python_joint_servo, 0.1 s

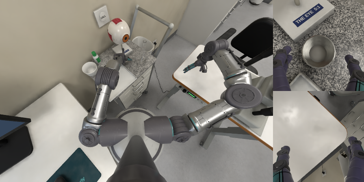R joints 150 53 29 80 -58 -89 -82, 339 -359 159, 0 0 -100, 0 100 0, 83, tips 0 -50 96, 8 49 97, -8 49 97. L joints 119 -18 -3 63 23 -17 78, 535 63 51, 63 -12 -77, -19 -98 0, 80, tips 0 46 96, 8 -45 97, -8 -45 97. Torso joints 178. Camera 36 -3 631, 36 -1 -93, -4 -100 0
right.servo_j([2.613, 0.932, 0.508, 1.397, -1.018, -1.557, -1.424])
right.gripper.move(0.083)
right.move_thumb(0.000, -0.050, 0.096)
right.move_index(0.008, 0.049, 0.097)
right.move_middle(-0.008, 0.049, 0.097)
left.servo_j([2.072, -0.314, -0.055, 1.092, 0.397, -0.292, 1.365])
left.gripper.move(0.080)
left.move_thumb(0.000, 0.046, 0.096)
left.move_index(0.008, -0.045, 0.097)
left.move_middle(-0.008, -0.045, 0.097)
torso.move(0.178)

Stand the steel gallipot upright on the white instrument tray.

left.servo_j([1.984, -0.314, -0.079, 1.007, 0.392, -0.291, 1.369])
left.gripper.move(0.070)
left.move_thumb(0.000, 0.041, 0.096)
left.move_index(0.008, -0.040, 0.097)
left.move_middle(-0.008, -0.040, 0.097)
